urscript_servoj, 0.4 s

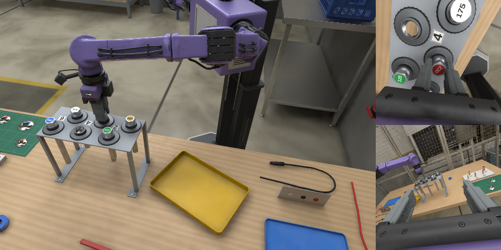R joints 153 112 54 113 125 70 -60, 451 -348 442, 54 84 -7, 82 -55 -18, 94. L joints 118 37 57 71 85 101 -32, 604 279 248, 0 0 -100, -45 -89 0, 26. Torso joints 722. Camera 608 949 780, -30 -67 -68, -92 38 3
servoj([2.6657, 1.9537, 0.9476, 1.9795, 2.1872, 1.2195, -1.0547]) # right
rq_move(0) # right
servoj([2.0669, 0.6446, 0.9874, 1.2425, 1.4785, 1.7673, -0.5598]) # left
rq_move(183) # left
set_torso([0.722])

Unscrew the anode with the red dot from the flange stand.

servoj([2.6666, 1.9504, 0.9437, 1.9769, 2.1895, 1.2175, -1.0565]) # right
servoj([2.0531, 0.6538, 1.0128, 1.2421, 1.4598, 1.7669, 0.4709]) # left
rq_move(255) # left
